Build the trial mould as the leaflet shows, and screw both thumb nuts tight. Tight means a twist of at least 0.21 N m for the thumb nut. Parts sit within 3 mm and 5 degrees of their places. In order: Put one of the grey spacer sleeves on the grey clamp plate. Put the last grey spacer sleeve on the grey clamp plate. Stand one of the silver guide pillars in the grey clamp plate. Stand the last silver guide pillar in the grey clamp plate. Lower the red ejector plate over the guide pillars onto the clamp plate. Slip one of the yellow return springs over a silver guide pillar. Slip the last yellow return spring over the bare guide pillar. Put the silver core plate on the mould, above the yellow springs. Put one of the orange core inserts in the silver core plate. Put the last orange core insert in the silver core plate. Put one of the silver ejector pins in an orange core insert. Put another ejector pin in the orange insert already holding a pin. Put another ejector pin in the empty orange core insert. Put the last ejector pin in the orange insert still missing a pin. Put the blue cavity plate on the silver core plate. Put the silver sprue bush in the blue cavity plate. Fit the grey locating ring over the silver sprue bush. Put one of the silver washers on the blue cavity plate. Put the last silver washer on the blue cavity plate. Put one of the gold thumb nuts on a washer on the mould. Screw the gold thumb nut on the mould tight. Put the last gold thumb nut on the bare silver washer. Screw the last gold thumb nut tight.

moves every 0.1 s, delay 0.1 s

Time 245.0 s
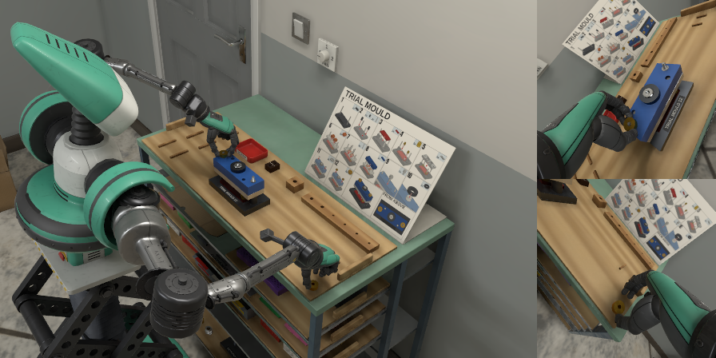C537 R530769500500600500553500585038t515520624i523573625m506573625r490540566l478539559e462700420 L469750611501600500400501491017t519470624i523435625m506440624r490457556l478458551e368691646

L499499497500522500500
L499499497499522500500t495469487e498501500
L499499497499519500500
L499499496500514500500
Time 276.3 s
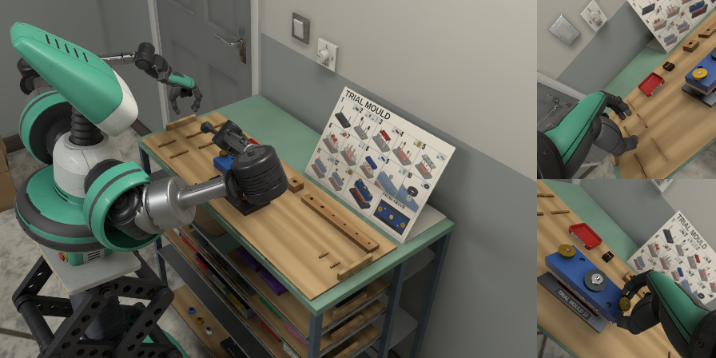C537 R491750579501600499561500579036t515521624i524572625m507573625r490540566l479539560e498675482 L437734647500600500411500455038t515480624i523427625m506427625r490460566l478461559e332699640

hold
hold
hold
hold
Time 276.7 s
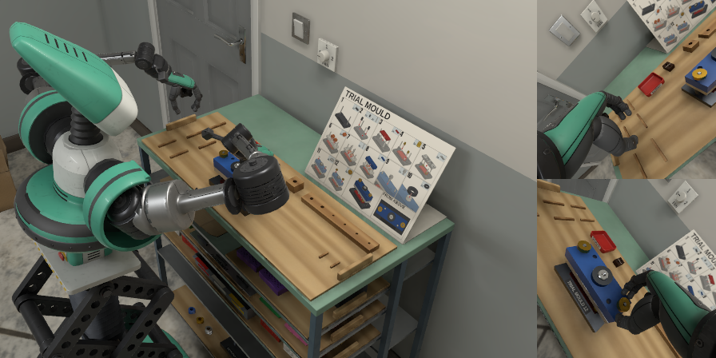C537 R491750579501600500545499589036t515521624i524572625m507573625r490540566l479539560e499677476 L437734647500600500411500455038t515480624i523427625m506427625r490460566l478461559e332698640

hold
Rt500504500i500496500m500496500
Ri500495500
Rt500504500m500496500
Rt500504500i500495500m500496500
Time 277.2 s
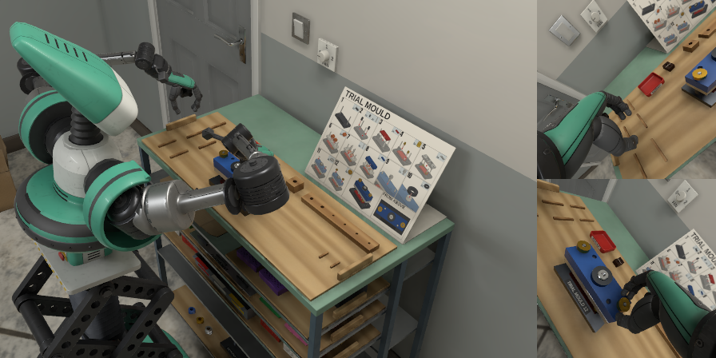C537 R491750579501600500546499589031t515524624i524569625m507570625r490540566l479539560e499677476 L437734647500600500411500455038t515480624i523427625m506427625r490460566l478461559e332698640

Ri500495500m500496500
Rt500503500i500495500m500496500
Rt500504500i500495500m500496500
Rt500502500i500499500m500499500
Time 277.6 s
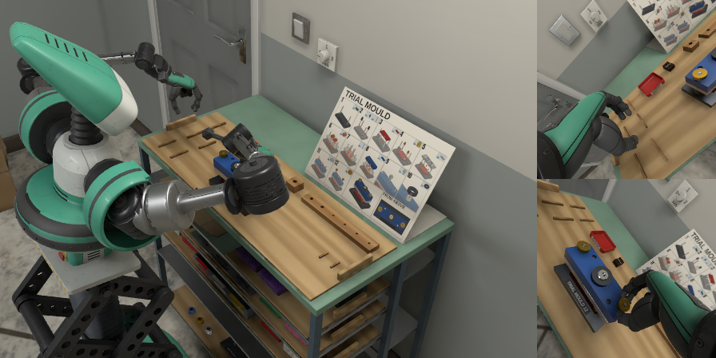C537 R491750579501600500546499589023t515527624i524564626m507565625r490540566l479539560e499677476 L437734647500600500411500455038t515480624i523427625m506427625r490460566l478461559e332698640

Rt501513497i499494498m499495498r500501498l500501498
Rt502524492i498489496m499490496r500500497l501500497
Rt503530488i498486495m499486494l501500497
Ri498486495r500500497l501501497
Rt503530487i497484494m500484493r500500497l501500497
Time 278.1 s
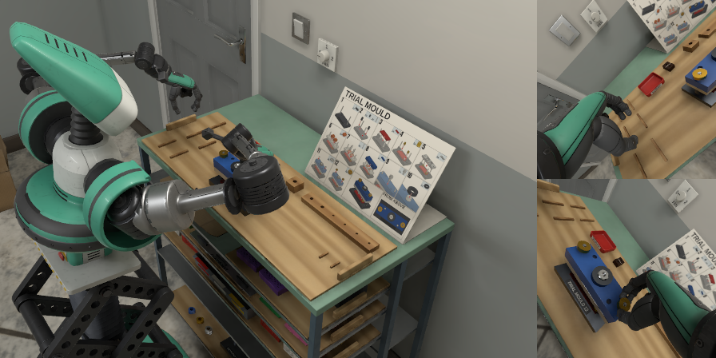C537 R491750579501600500546499589018t516530624i524562625m506564625r491540563l479539557e499677476 L437734647500600500411500455038t515480624i523427625m506427625r490460566l478461559e332698640

Rl500500498
Rt503531487i497483494m499483493r500500497l500500498
Rl500500498
Rr499501497l500501498
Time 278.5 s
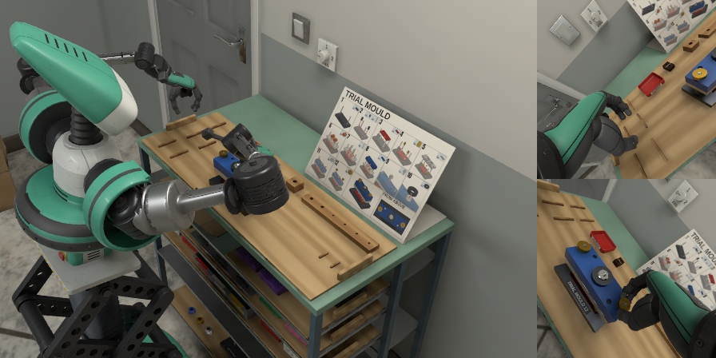C537 R491750579501600500546499589018t516530624i524561625m506564625r491540559l479540554e499677476 L437734647500600500411500455038t515480624i523427625m506427625r490460566l478461559e332698640

Ri497484494l500501498
hold
Rr500501499l500501499
hold
R500500499500505500500
R500500499500518500500r500501499
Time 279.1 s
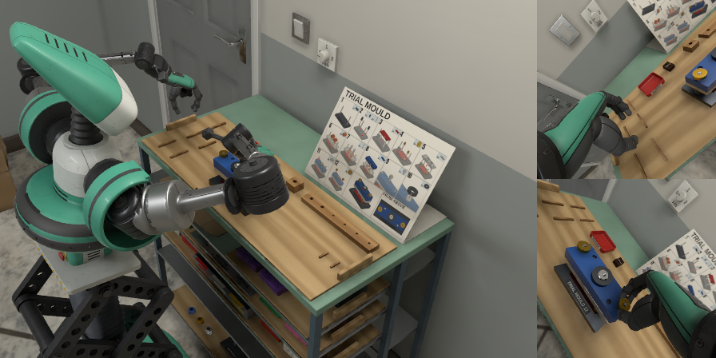C537 R491750579501600500546499589017t516530624i525561625m505564625r490541557l478541551e499677476 L437734647500600500411500455038t515480624i523427625m506427625r490460566l478461559e332698640

R500500500500529501500e498491521
R500500500500534501500t503526490i496487495m501486494r500501499l500501499
R501500500500536500500t505523492i496488496m501488495r500501499
R501500499499536500500t509526490i496487495m500485493e495491534
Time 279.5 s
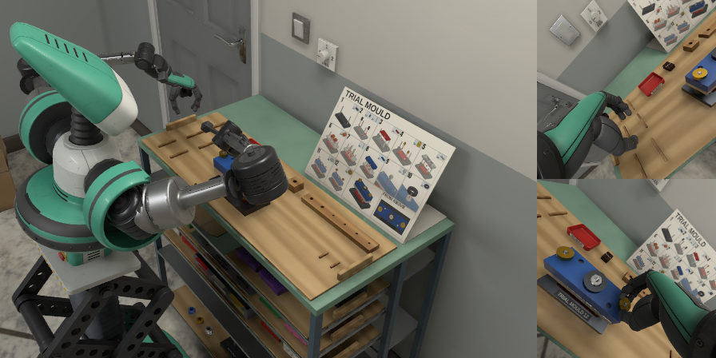C537 R491750579500600501572500569017t511531623i525560625m505564625r490542556l478542551e498675483 L437734647500600500411500455038t515480624i523427625m506427625r490460566l478461559e332699640

R501500498499534500500t512529488i496486494m499483492
R501500497499529500500t515531487m499481491
R502500496500523500500t517531487
R501499496500516500500t519531487
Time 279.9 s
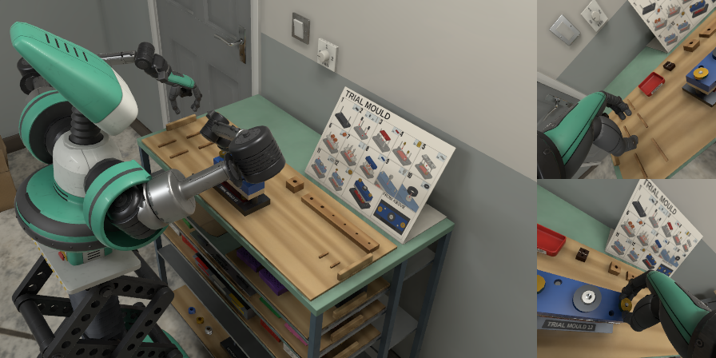C537 R490750580501600501595499530015t505532623i524558624m507565625r490543555l478542550e496672496 L437734648500600500411500455038t515480624i523427625m506427625r490460566l478461559e332699640

R500499498500497500500t521531487
hold
Rt522532486i497487495m498480491
hold
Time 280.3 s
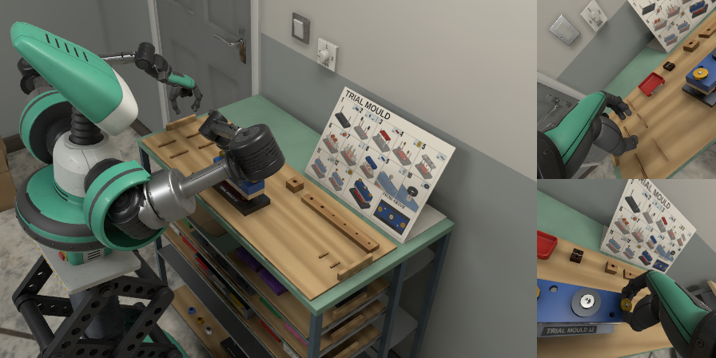C537 R491750580501600501596499527016t506531623i524559624m507565625r490543555l478542550e496673497 L438734647500600500411500455038t515480624i523427625m506427625r490460566l478461559e332699640

Rt521532486
R500500500500500500500
Rt522532485i496485494
hold
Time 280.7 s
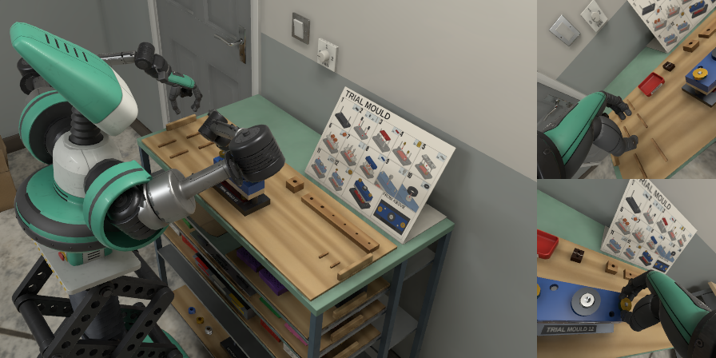C537 R490750580501600501596499527016t508531623i525559625m505565625r490543555l478542550e496673497 L437734647500600500411500455038t515480624i523427625m506427625r490460566l478461559e332699640

hold
R500500499500500500500t515527490i496488495m500484493
R501500499500499501500t507510498i498495499m500494498
R501500499500498501500t500499500i500501500m500501500
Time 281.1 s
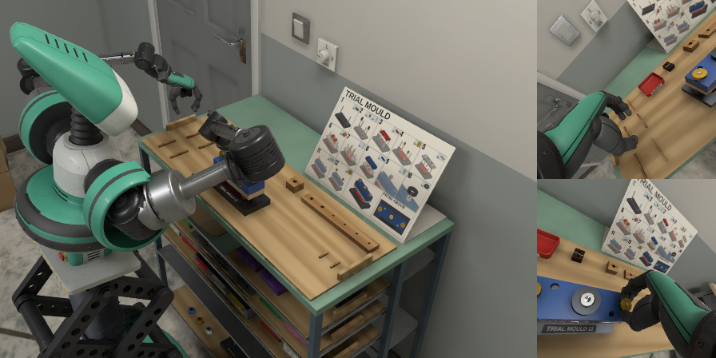C537 R490750580501600501596498529016t509531623i525559625m505565625r490543555l478542550e496673497 L437734647500600500411500455038t515480624i523427625m506427625r490460566l478461559e332699640

R500500499500498500500
R500500499500498500500t501499500i500502500m500502500
R501499499500498500500t501498500i500503500m500502500
R501494499500502500500t502494500i500507500m500505500r500500501l500499501
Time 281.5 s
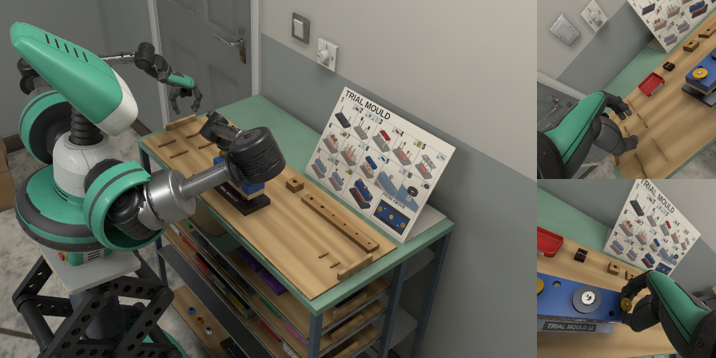C537 R490750580501600501595499532020t507529623i525561625m505568626r490543555l478542550e497673495 L437734647500600500411500455038t515480624i523427625m506427625r490460566l478461559e332699640

R501488498500506500500t505490500i500513500m500508500r500499504l500498503
R504480494500503500500t506492501i499512500m501505500r500497505l501497504
R509475486500497500500t505496501i499506500m501501500r500498506l500499504
R518479473499490500500i499501500r500499503l501499503e501498453
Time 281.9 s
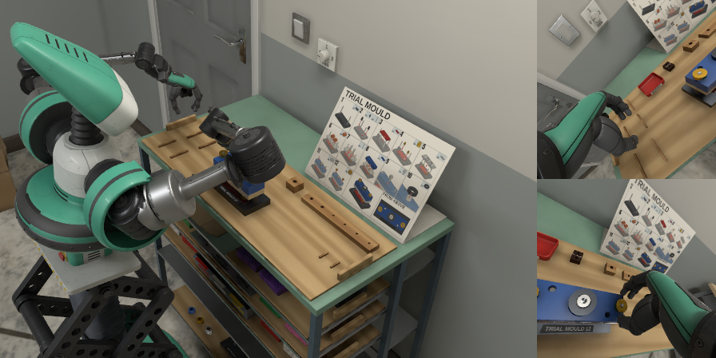C537 R491746579501600501596499529038t512520624i525573625m505574626r490541559l478540553e496672494 L438734647500600500411500455038t515480624i523427625m506427625r490460566l478461559e332699640

R525486463499486500500t501501500r500500502
R529491458500484501500r500500502l501500502
R529493457500483501500l500500502
R529493457500483500500r500500502
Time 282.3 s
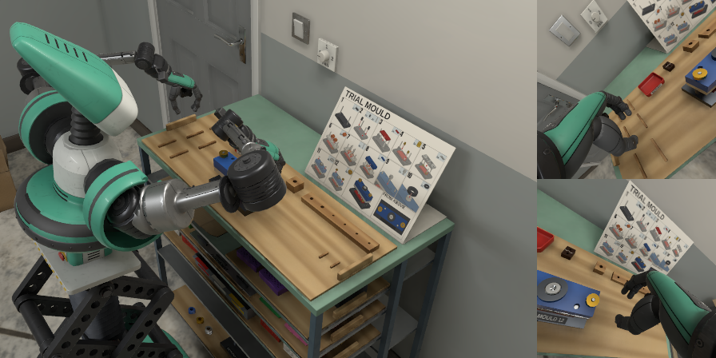C537 R500739566500600501589500545039t514520624i524574625m506573626r490540562l479539556e496675471 L437734647500600500411500455038t515480624i523427625m506427625r490460566l478461559e332699640

R529492458499483500500r500500502l500500502
R528492460499483500500r500500502
R526493462499484500500
R521494470500488499500l500500501
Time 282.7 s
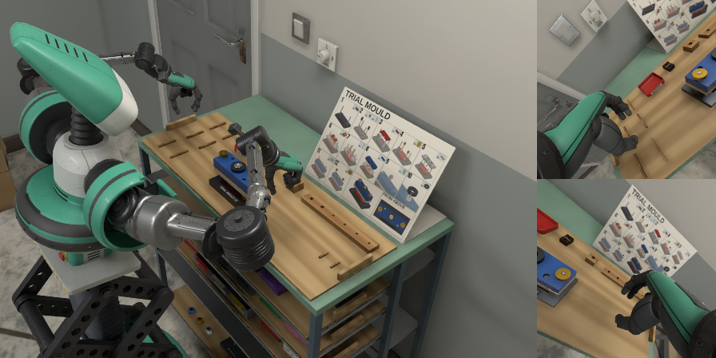C537 R512736548499600500576500565039t514520624i524574625m506573626r490540565l478539559e490689446 L437734647500600500411500455038t515480624i523427625m506427625r490460566l478461559e332699640

R514496480500492500500
R507498490499496500500
hold
hold
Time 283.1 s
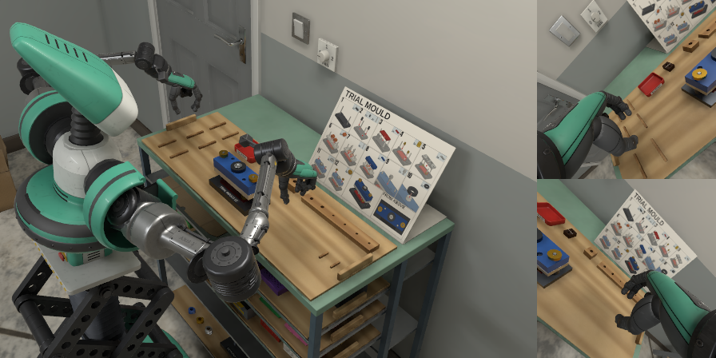C537 R518734539500600500567500574038t514520624i524574625m506573626r490540566l478539559e485696437 L437734647500600500411500455038t515480624i523427625m506427625r490460566l478461559e332699640

hold
hold
hold
hold
